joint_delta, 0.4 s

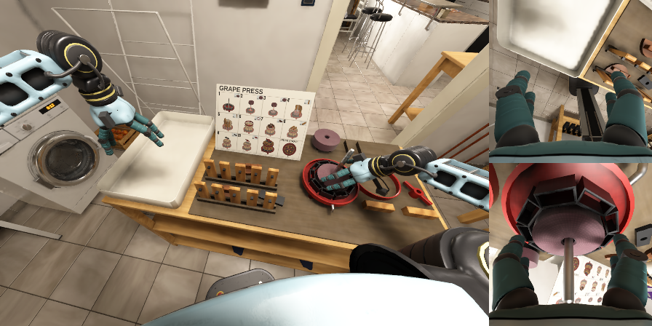R joints 86 114 -108 122 -93 43 75, 370 -445 956, 45 16 -88, -34 94 0, 112, tips 19 -72 128, 19 69 130, -19 72 128, -19 -75 126. L joints 102 40 -90 84 -82 98 -46, 529 201 1129, 0 0 -100, 0 -100 0, 112, tips 19 66 131, 19 -66 131, -19 -66 131, -19 66 131. Torso joints 768. Base. Camera 126 -20 1461, 60 -15 -79, -25 -97 0

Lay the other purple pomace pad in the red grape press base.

R558469624485542658568500t500497497i500506496m500504497r500499499 L498498499496499499498500 T501 B500500500
